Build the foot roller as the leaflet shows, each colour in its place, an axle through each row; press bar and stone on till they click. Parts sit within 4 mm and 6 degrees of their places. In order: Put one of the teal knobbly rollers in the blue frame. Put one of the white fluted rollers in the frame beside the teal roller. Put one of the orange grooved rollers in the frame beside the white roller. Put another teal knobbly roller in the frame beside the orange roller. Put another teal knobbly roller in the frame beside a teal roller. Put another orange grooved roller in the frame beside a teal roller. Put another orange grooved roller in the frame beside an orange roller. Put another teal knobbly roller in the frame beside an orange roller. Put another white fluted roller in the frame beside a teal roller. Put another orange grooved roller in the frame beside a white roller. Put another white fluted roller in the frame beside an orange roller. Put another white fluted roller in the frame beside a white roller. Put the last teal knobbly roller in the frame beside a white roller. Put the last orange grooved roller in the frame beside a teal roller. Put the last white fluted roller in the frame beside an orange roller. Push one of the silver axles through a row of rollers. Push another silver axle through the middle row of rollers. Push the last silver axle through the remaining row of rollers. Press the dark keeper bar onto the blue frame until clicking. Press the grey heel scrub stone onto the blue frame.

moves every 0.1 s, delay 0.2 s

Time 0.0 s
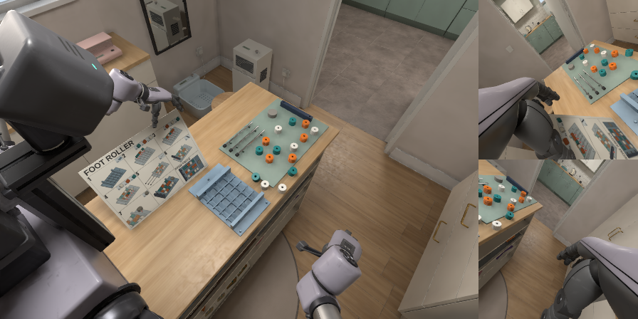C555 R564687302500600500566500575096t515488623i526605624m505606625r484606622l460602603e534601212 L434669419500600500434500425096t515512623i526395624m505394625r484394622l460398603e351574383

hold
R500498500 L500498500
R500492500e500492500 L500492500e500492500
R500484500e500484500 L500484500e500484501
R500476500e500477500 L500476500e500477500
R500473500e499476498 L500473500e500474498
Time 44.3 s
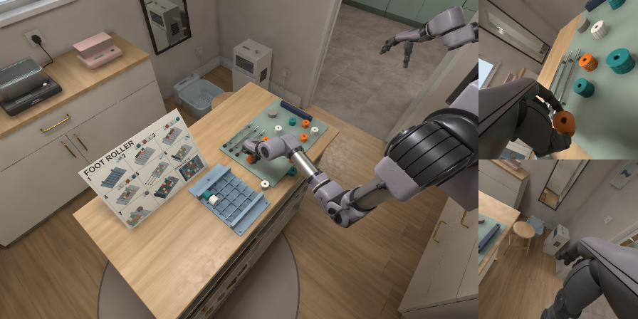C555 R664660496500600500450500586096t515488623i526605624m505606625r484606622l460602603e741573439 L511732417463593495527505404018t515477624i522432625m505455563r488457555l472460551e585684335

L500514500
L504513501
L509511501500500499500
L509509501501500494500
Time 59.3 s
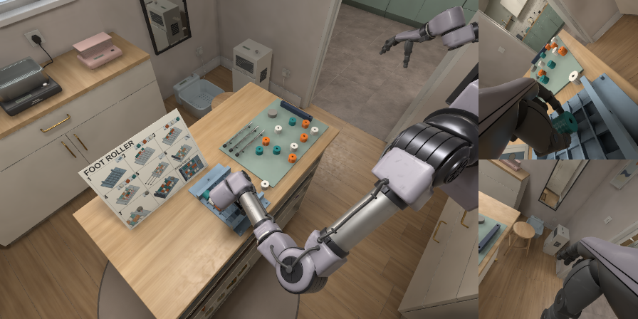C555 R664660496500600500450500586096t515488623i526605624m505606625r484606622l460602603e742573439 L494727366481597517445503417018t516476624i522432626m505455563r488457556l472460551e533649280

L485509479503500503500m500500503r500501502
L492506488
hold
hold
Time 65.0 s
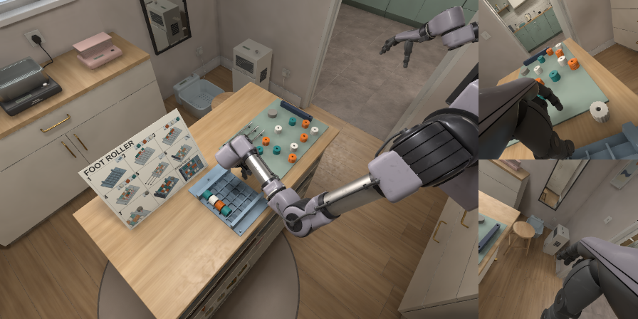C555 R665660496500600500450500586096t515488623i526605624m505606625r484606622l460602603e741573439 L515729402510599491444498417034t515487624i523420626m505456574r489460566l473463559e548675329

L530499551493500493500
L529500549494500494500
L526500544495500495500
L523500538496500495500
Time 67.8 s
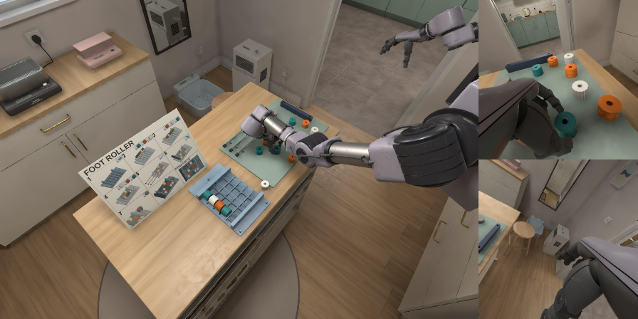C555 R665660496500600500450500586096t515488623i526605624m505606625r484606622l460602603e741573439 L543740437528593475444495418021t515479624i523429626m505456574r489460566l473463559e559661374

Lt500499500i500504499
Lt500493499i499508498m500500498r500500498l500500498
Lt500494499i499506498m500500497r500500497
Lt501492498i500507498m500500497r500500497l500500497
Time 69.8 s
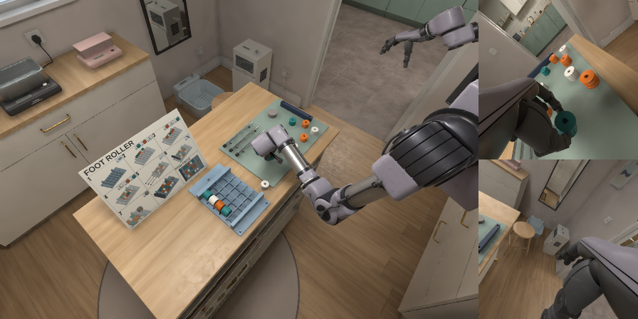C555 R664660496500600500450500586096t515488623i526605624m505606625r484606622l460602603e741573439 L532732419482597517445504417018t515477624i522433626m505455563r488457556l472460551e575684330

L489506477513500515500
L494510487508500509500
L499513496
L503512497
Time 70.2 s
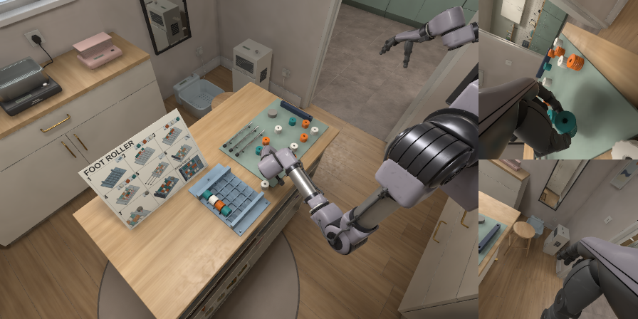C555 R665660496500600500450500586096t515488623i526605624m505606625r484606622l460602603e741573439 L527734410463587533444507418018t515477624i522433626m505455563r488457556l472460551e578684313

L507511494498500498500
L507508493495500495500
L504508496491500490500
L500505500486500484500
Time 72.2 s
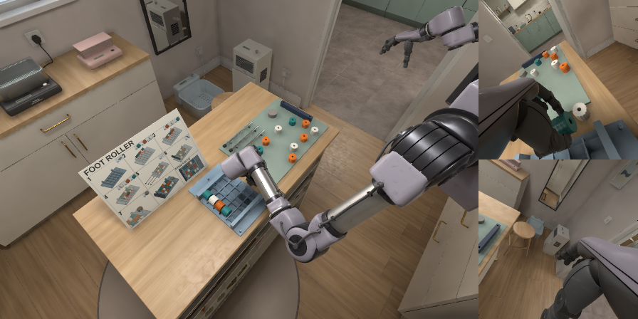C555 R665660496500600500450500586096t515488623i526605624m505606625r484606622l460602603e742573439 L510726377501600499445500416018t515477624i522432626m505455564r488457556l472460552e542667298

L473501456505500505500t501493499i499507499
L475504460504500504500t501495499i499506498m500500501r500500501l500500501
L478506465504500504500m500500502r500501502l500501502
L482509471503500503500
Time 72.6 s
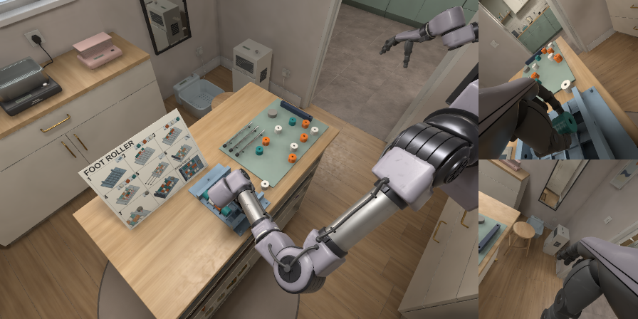C555 R664660496500600500450500586096t515488623i526605624m505606625r484606622l460602603e742573439 L500726361494600505445501416019t515477624i522432626m505455564r488457556l472460551e531647280

L487509478t501493499i499505499m500501502r500501502l500501502
L493506488
L498502496500500501500
hold
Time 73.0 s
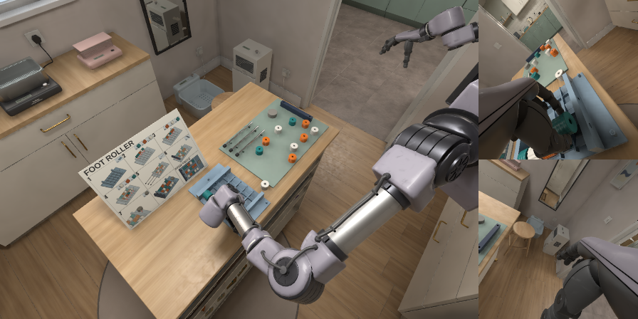C555 R665660496500600500450500586096t515488623i526605624m505606625r484606622l460602603e741573439 L494729352492599508445502416019t515478624i522432626m505456566r488459559l473461553e529641278

hold
L498504501500501500500
L498507501501502500500
L501509500501502500500
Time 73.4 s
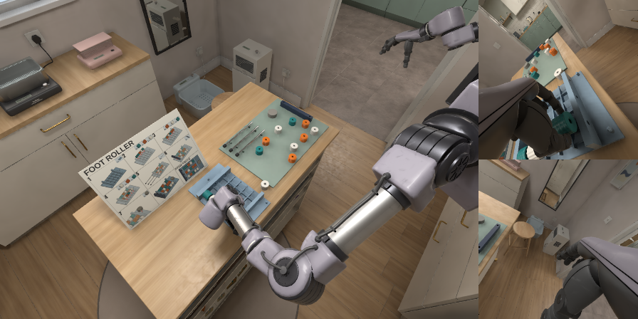C555 R664660496500600500450500586096t515488623i526605624m505606625r484606622l460602603e741573439 L494730352491599508445502417018t515477624i522432626m505456566r488459559l473461554e529642278

L502508497
L502509498
L501512499
L500513500
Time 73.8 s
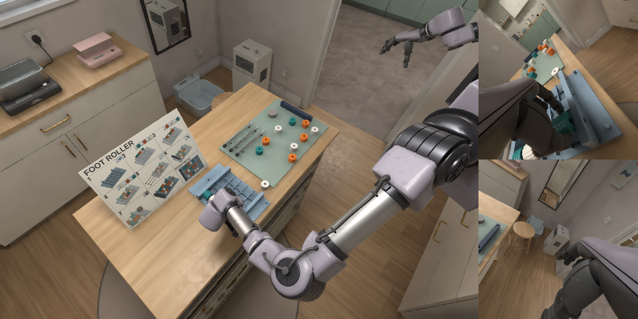C555 R664660496500600500450500586096t515488623i526605624m505606625r484606622l460602603e741573439 L494733352491599509443502418018t515477624i522432626m505456566r488459559l473461554e531646279

L499511501
L499506501
L500503501500500501500
hold
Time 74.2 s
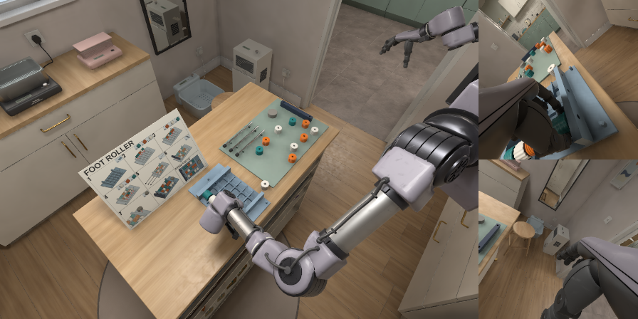C555 R665660496500600500450500586096t515488623i526605624m505606625r484606622l460602603e741573439 L494738352491599509443503418018t515477624i522432626m505456566r488459559l473461554e533651281

hold
Lt501496499i500505499
Lt500499500i500502500
Lt500501500i500499500
hold
Li500499500
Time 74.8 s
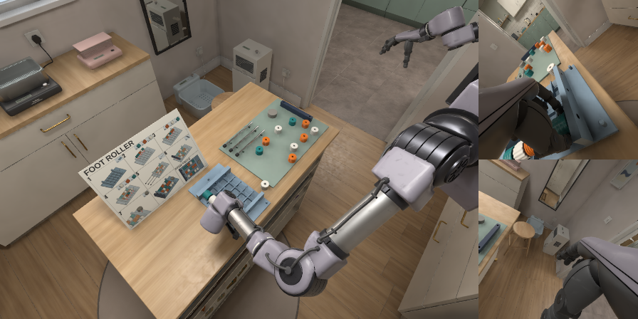C555 R665660496500600500450500586096t515488623i526605624m505606625r484606622l460602603e741573439 L494738352490599509443502418020t515479624i522432626m505456566r488459559l473461554e534651281

Lt500501500i500499500
Lt500503500i500497500
Lt500506500i501493500m500500502r500501502l500501502
Lt500504500m500500505r500501504l500501504
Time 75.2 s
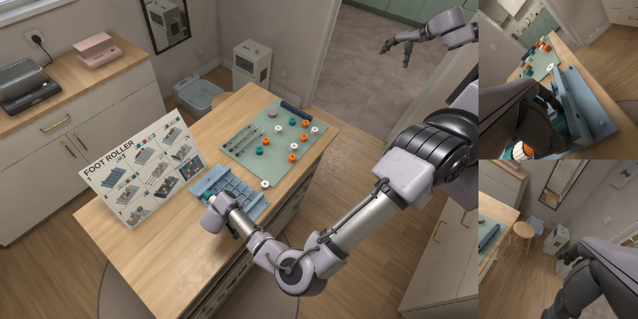C555 R665660496500600500450500586096t515488623i526605624m505606625r484606622l460602603e741573439 L494738352490599509443502418022t515480624i523430626m505456566r488459559l473461554e534651281

Lt500501500m500500506r500501505l500501504
Li500499500m500500505r500500504l500500503
Lr500500503l500500502
hold
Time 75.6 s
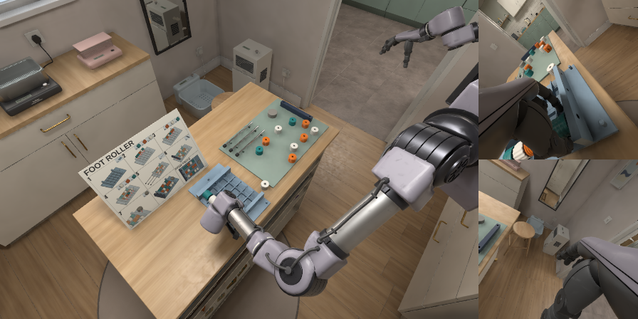C555 R665660496500600500450500586096t515488623i526605624m505606625r484606622l460602603e741573439 L494738352490599509443502418029t515484624i523424626m505457572r489460564l473462558e534651281

Lm500500501
hold
L501498500t500502500i500499500
L502488504t500503500i500497500
L503477510500499499500t500503500
L507477525499496496500
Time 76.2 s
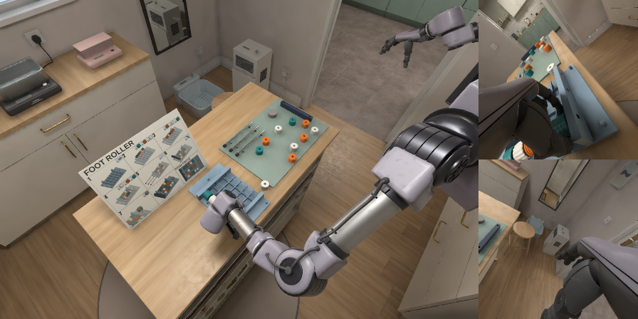C555 R665660496500600500450500586096t515488623i526605624m505606625r484606622l460602603e741573439 L494737352490599509443502418029t515484624i523423626m505457574r489460566l473462559e533649280

L511484539498492494500
L516492552497489492500
L517495558496488491500
L518498562496487491500
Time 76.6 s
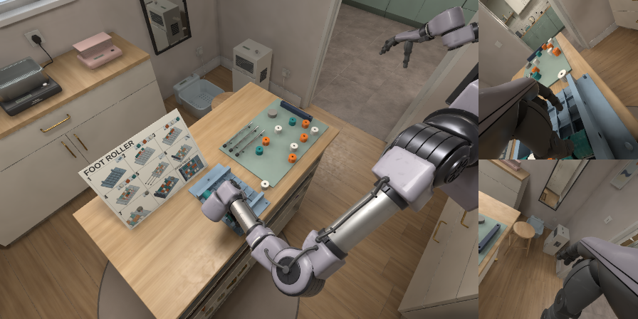C555 R665660496500600500450500586096t515488623i526605624m505606625r484606622l460602603e741573439 L498729366497600506452503413033t515486624i523421626m505457574r489460566l473462559e534654285

L518499561496487492500
L518500560496487492500
L518500561496487491500
L518500562496487491500
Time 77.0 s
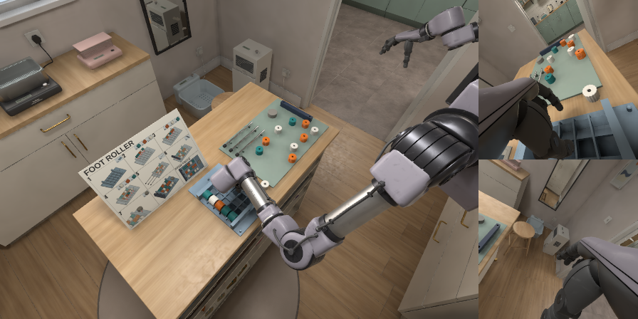C555 R665660496500600500450500586096t515488623i526605624m505606625r484606622l460602603e741573439 L505729388508600501467504406033t515486624i523421626m505457574r489460566l473462559e544671308

L518500560496488492500
L518500560497488492500
L518500559497487492500
L516500556497488492500
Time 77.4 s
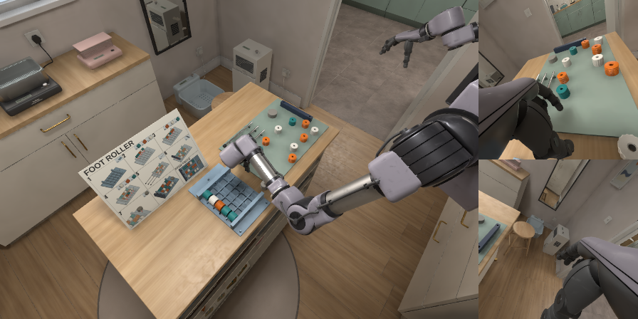C555 R665660496500600500450500586096t515488623i526605624m505606625r484606622l460602603e741573439 L513729414521598498485501401033t515486624i523421626m505457574r489460566l473462559e552676335

L515500551497489493500
L513499546497490494500
L512500540497492495500
L510500533498494496500
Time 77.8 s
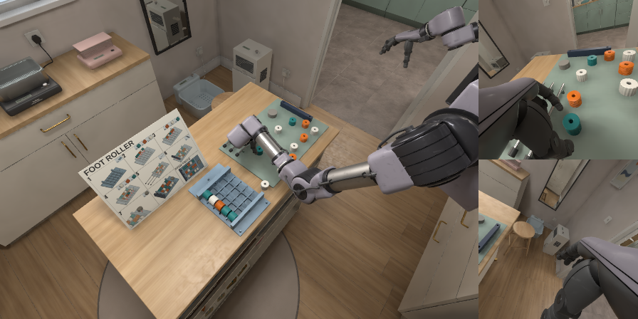C555 R664660496500600500450500586096t515488623i526605624m505606625r484606622l460602603e741573439 L520728436533594498502497400033t515486624i523421626m505457574r489460566l473462559e556672356

L509499528499495498500
L505500516
hold
hold
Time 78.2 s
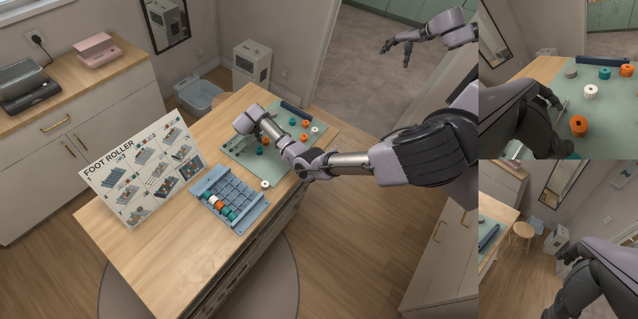C555 R665660496500600500450500586096t515488623i526605624m505606625r484606622l460602603e741573439 L524728449538593498510494401033t515486624i523421626m505457574r489460566l473462559e558667366

hold
L507506500
L514513500
L516519500
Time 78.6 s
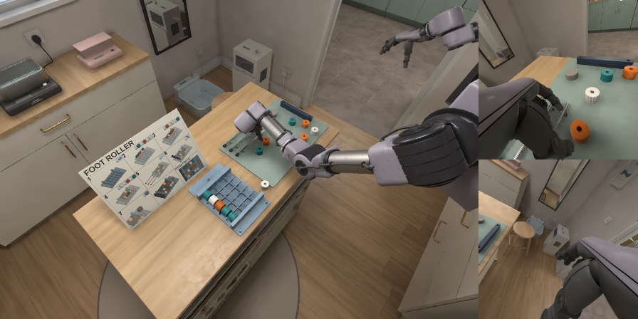C555 R664660496500600500450500586096t515488623i526605624m505606625r484606622l460602603e741573439 L525729450537593498510494401033t515486624i523421626m505457574r489460566l473462559e558667366

L511520500501500500500
L506519500
L503517500
L500509500
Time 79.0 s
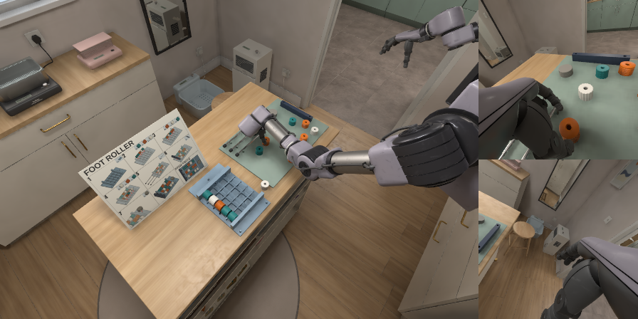C555 R664660496500600500450500586096t515488623i526605624m505606625r484606622l460602603e741573439 L530736450537593499510495401033t515486624i523421626m505457574r489460566l473462559e561668366

L499503500
hold
hold
L500500500t500497500i500502500
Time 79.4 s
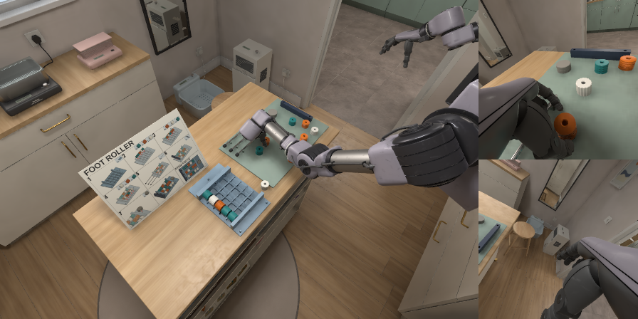C555 R665660496500600500450500586096t515488623i526605624m505606625r484606622l460602603e741573439 L530740450538593499510495401033t515486624i523421626m505457574r489460566l473462559e561667367

Lt500494500i499506500
Lt500491500i499509500
Lt500490500i500506500
Lt500496500i499506500
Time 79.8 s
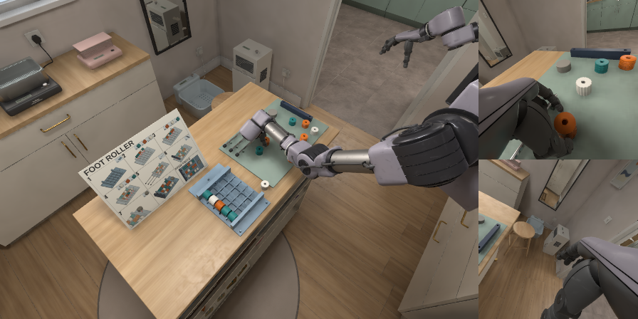C555 R665660496500600500450500586096t515488623i526605624m505606625r484606622l460602603e741573439 L530740450537593499510495401025t515481624i523427626m505457574r489460566l473462559e561667367

Lt500497500i500505500
Li499505499
Lt501493498i500507498m500500498r500500498l500500499
Lt501488497i499511497m500500497r500500497l500500497
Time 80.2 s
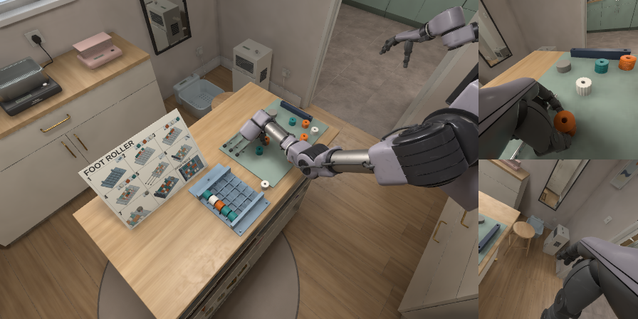C555 R665660496500600500450500586096t515488623i526605624m505606625r484606622l460602603e741573439 L530740450537593499510495401019t515478625i522431626m505457574r489460566l473462559e561667367

Li499510497m500500497
Lt501488498i499512497m500500497r500500497l500500498
Lt502488498m500500497r500500497l500500498
Lm500500497l500500498
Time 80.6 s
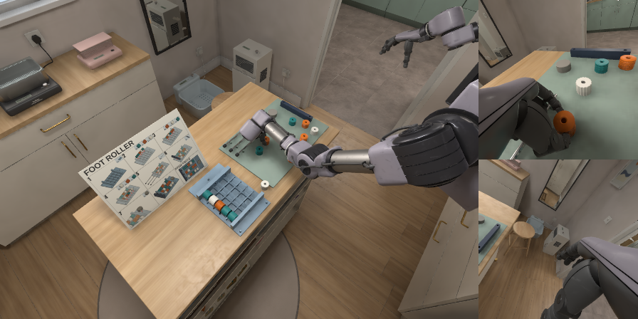C555 R665660496500600500450500586096t515488623i526605624m505606625r484606622l460602603e741573439 L530740450537593499510495401017t514476624i522432626m505456571r489460563l473462556e561667367

Lm500500497r500500497l500500498
hold
L500499500m500500497r500499497l500499498
L500494500
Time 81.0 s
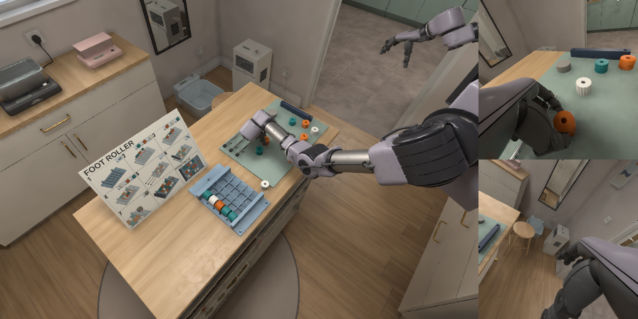C555 R665660496500600500450500586096t515488623i526605624m505606625r484606622l460602603e741573439 L530740450537593499510495401017t514476624i522431626m505456567r489460559l473462554e561667367

L499488499500500501500t503488497m500500497r500499498l500499498
L495478493500500509500
L491470486501500518500
L486467477501500525500t503489498m500499499r500498499l500499499
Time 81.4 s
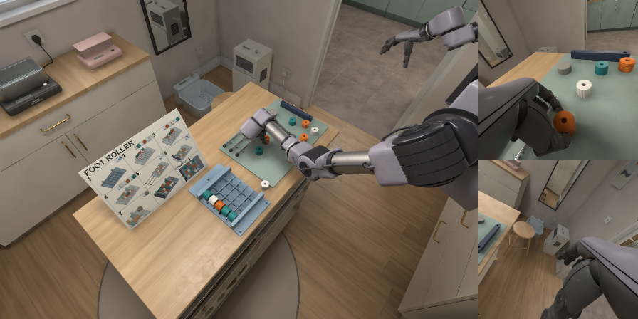C555 R664660496500600500450500586096t515488623i526605624m505606625r484606622l460602603e741573439 L529734449533595499510496401017t514476624i522431626m505456564r488459556l473461552e563670364

L481467471501500529500
L476480466500500530500
L474496463500500530500
L475512466500500528500
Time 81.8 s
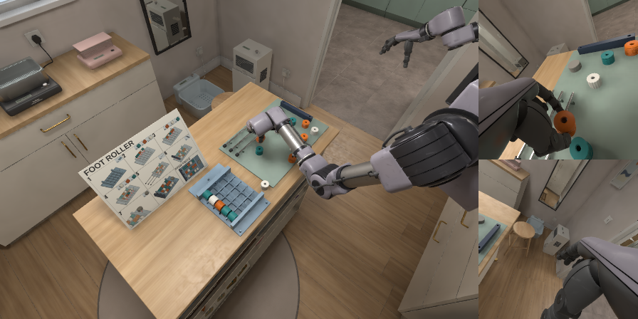C555 R665660496500600500450500586096t515488623i526605624m505606625r484606622l460602603e741573439 L520723438495600501511501401018t515476624i522432626m505455563r488457555l472460551e574679351

L479521471501500526500
L483525477501500523500
L488525481500500519500
L493521490500500512500
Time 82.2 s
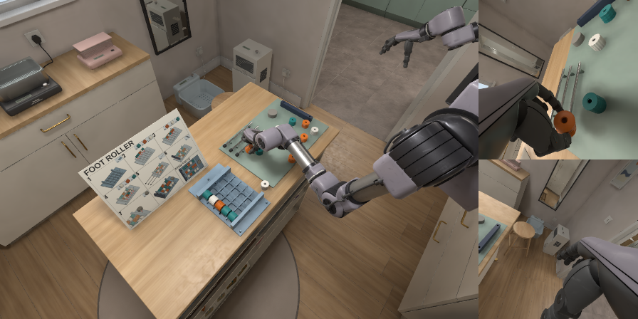C555 R665660496500600500450500586096t515488623i526605624m505606625r484606622l460602603e741573439 L510729425460591502510506401018t515476624i522432626m505455563r488457555l472460551e581683339

L499518496
L504514500
L508511500500501499500
L509508500500500494500
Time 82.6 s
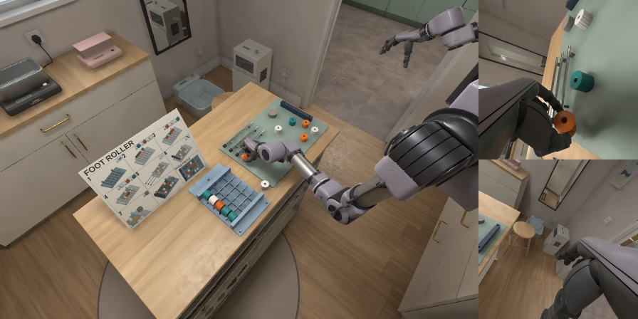C555 R664660496500600500450500586096t515488623i526605624m505606625r484606622l460602603e741573439 L509736423450587502509507401018t515476624i522432626m505455563r488457555l472460551e584684337

L507508499499500488500
L502505499499500482500
L497500500499500477500
L495501500499500474500
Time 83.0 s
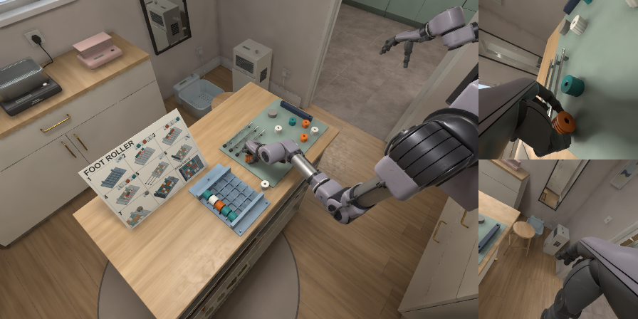C555 R665660496500600500450500586096t515488623i526605624m505606625r484606622l460602603e741573439 L512739423463593501510505401018t515476624i522432626m505455563r488457555l472460551e581684337

L495501500499500473500
L495501500499500472500
L495499500499500474500
L497493500499500484500t501488497i499511497
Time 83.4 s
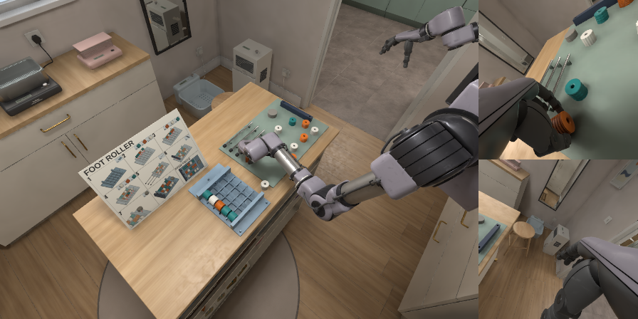C555 R664660496500600500450500586096t515488623i526605624m505606625r484606622l460602603e741573439 L511740423500600500511500401018t515476624i522432626m505455563r488457555l472460551e565680339

L498486498500501493500
L494481491501506500500
L484479483501511504500
L476478475502515506500
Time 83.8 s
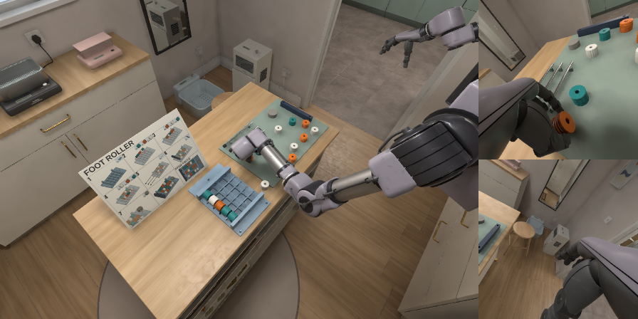C555 R665660496500600500450500586096t515488623i526605624m505606625r484606622l460602603e741573439 L510735421513599500508499400018t514476624i522432626m505455563r488457555l472460551e558678338

L473479470503518506500
L469484465503520506500
L466490462503521507500
L466497462503520507500
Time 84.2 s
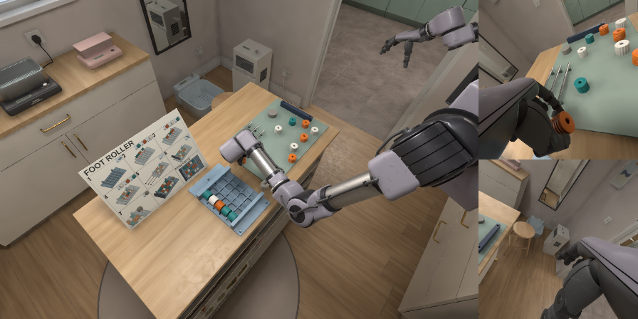C555 R665660496500600500450500586096t515488623i526605624m505606625r484606622l460602603e741573439 L499727410504600501483502401018t514476624i522432626m505455563r488457555l472460551e546674328

L469502464502518506500
L472505469502516505500
L475506473502514505500
L479507476502512504500
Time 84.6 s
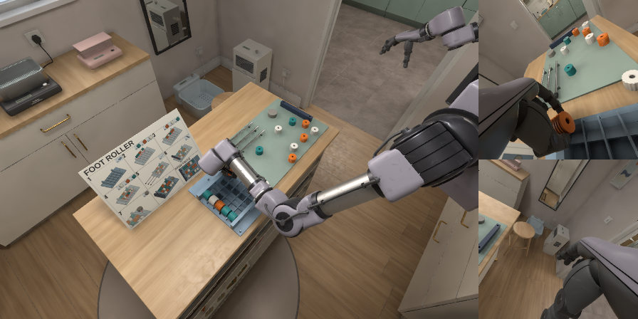C555 R665660496500600500450500586096t515488623i526605624m505606625r484606622l460602603e741573439 L486727395496600505458502409018t514476624i522432626m505455563r488457555l472460551e535666320

L483507480501510503500
L490504489501506502500
Lt503488498
hold
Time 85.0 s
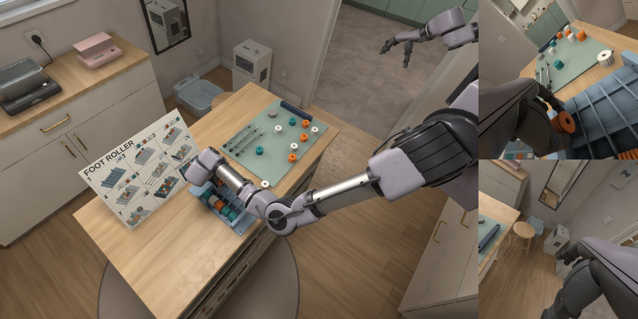C555 R664660496500600500450500586096t515488623i526605624m505606625r484606622l460602603e741573439 L479729387492599508445502416018t514476624i522432626m505455563r488457555l472460551e531662320

hold
L501506498505499506500
L501511497509499511500
L500512497507499509500
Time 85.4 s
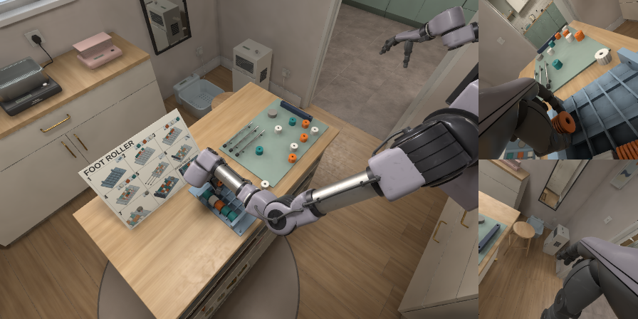C555 R664659496500600500450500586096t515488623i526605624m505606625r484606622l460602603e741573439 L478730387489599511445503416018t515476624i522432626m505455563r488457555l472460551e531663318

L497509502
L497510503
L500512501
L500512500
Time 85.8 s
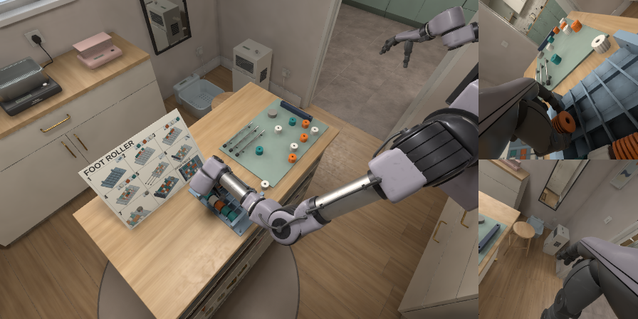C555 R665660496500600500450500586096t515488623i526605624m505606625r484606622l460602603e741573439 L478734387481597516446504416018t515476624i522432626m505455563r488457555l472460551e533665315

L500511499
L501507500
hold
L501501500
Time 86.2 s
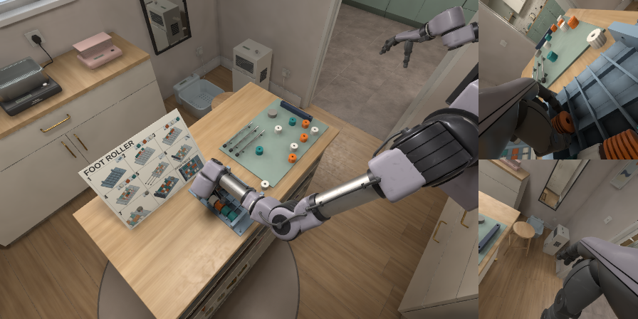C555 R664660496500600500450500586096t515488623i526605624m505606625r484606622l460602603e741573439 L478738387481597517446504416018t515477624i522432625m505455563r488457555l472460551e534665318

hold
Lt501491498i499508498
Lt501497500i500503500
Lt500501500i500499500
hold
Li500499500
Lt501500500i500499500
Lt500503500i500497500
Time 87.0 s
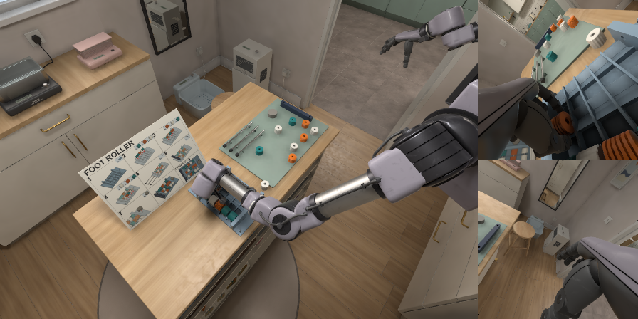C555 R665660496500600500450500586096t515488623i526605624m505606625r484606622l460602603e741573439 L478739387481597516446503416021t514479625i522431626m505455563r488457555l472460551e534665318

Lt501507500i501493500m500501503r500501503l500501502
Lt501509500i501491500m500501507r500501505l500502505
Lt501506500m500501508r500501505l501502505
Lt500502500m500500506r500501505l500501505
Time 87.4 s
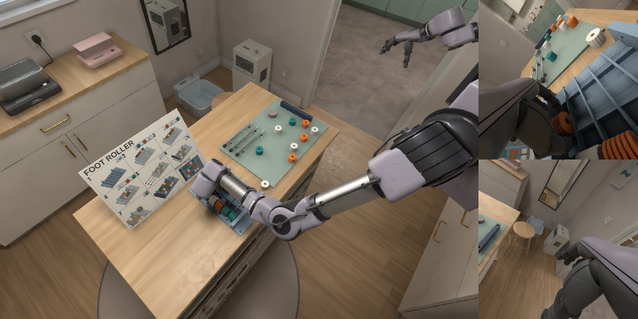C555 R665660496500600500450500586096t515488623i526605624m505606625r484606622l460602603e741573439 L478739387481597516446504416030t515485625i523424626m505456566r488458558l473461553e534665318

Lm500500505r500501505l500500504
Lr500501504l500500503
Lr500501503
L500498500
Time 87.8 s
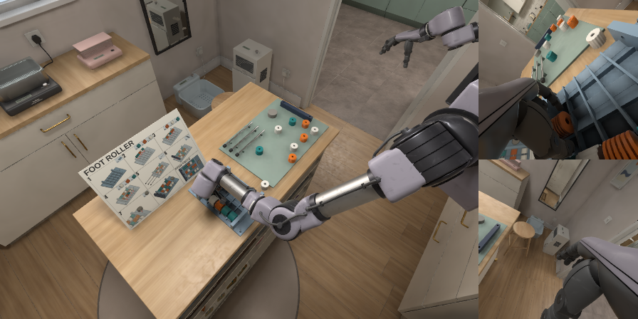C555 R665660496500600500450500586096t515488623i526605624m505606625r484606622l460602603e741573439 L478739387481597517446504416033t515487625i523421626m505457573r489459564l473462559e534665318

L503487502
L509477505499501499500
L522477512497503497500
L536482521494505494500
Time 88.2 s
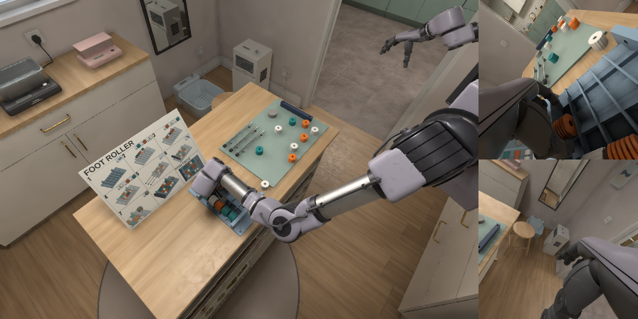C555 R664660496500600500450500586096t515488623i526605624m505606625r484606622l460602603e741573439 L479734388481597516446503416033t515487625i523421626m505457574r489460566l473462559e534665315

L546491527491507493500
L551495531490507492500
L555498532489507491500
L557499534489508491500
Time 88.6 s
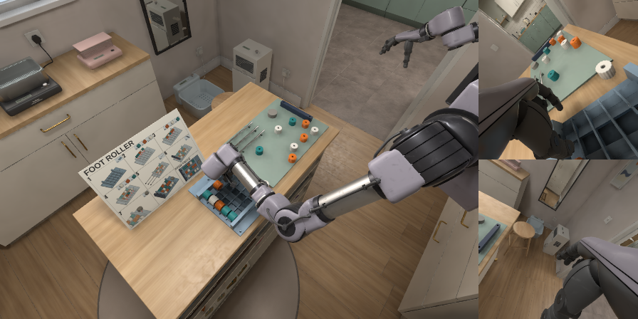C555 R664660496500600500450500586096t515488623i526605624m505606625r484606622l460602603e741573439 L497729397491599507439499421033t515487625i523421626m505457574r489460566l473462559e541671321

L556500534489508491500
L556500533489508491500
L556500533489508491500
L556500532489508492500
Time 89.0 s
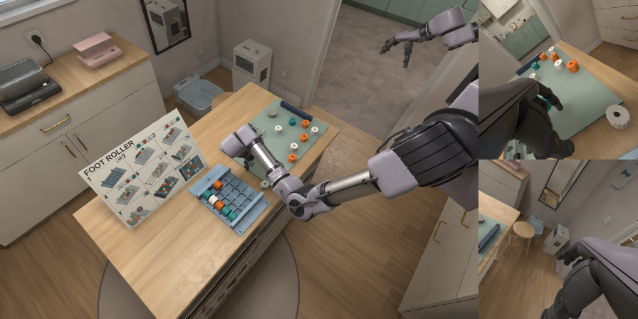C555 R664660496500600500450500586096t515488623i526605624m505606625r484606622l460602603e741573439 L521729410503600492430496428033t515487625i523421626m505457574r489460566l473462559e553676340

L552500530490507492500
L549500528490506493500
L542500525491506494500
L538500522493505494500
